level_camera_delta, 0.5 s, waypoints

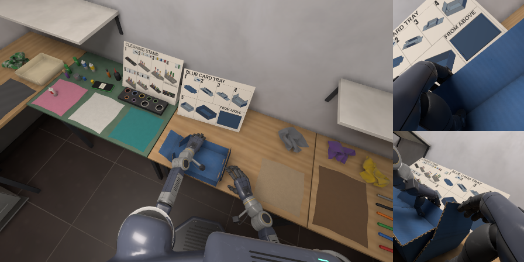R 207 907 259, -38 69 62, -16 -71 69, 88, tips 15 -4 124, 21 99 126, 4 98 126, -13 98 122, -27 98 106. L 74 982 486, 24 85 46, -41 52 -75, 30, tips 10 -31 120, 21 -76 125, 4 -75 125, -12 -71 121, -28 -77 109. Base. Camera 1004, 4 86 50, 100 -5 0

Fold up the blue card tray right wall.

R474508490498501520508t500496500i500505499m500504500r500504500l500504498 L507512497498501499510t506512503i500503499m500499500r500500500l500500500 B500500500
